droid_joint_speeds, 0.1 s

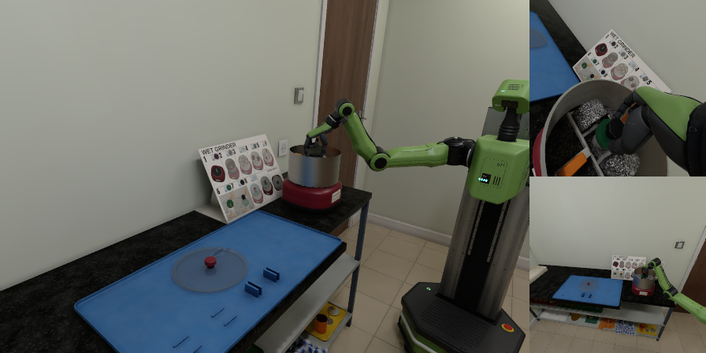R joints 75 40 69 -111 16, 570 -542 224, 0 0 -100, 63 -78 0, 26, tips 10 18 124, 20 75 125, 6 44 70, -10 41 62. Torso joints 518. Base. Camera 1605 287 569, -64 -70 -33, -75 67 3

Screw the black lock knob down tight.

[0.00, 0.00, 0.00, 0.00, 0.00, 0.86, -0.033, 0.040, -0.006, 0.032, -0.030, 0.001, 0.000, 0.000, 0.000, 0.000, 0.000, 0.000, 0.000, 0.000, 0.000, 0.00]
